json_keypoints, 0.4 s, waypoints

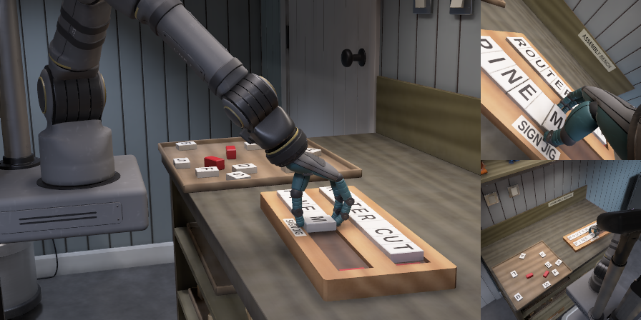R 422 -293 43, 0 0 -100, 100 -4 0, 43, tips 12 10 105, 18 65 105, 3 66 106. Base. Camera 99 -1239 369, 20 95 -23, 98 -21 -3
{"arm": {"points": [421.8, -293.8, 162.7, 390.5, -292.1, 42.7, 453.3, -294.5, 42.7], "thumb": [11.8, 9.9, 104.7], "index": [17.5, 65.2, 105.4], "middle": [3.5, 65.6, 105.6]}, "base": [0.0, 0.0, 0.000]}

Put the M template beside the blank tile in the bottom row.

{"arm": {"points": [421.5, -293.7, 161.5, 387.1, -292.2, 41.5, 456.0, -294.6, 41.5], "thumb": [12.0, 7.2, 104.8], "index": [17.5, 67.7, 105.5], "middle": [3.4, 68.0, 105.8]}, "base": [0.0, 0.2, 0.000]}
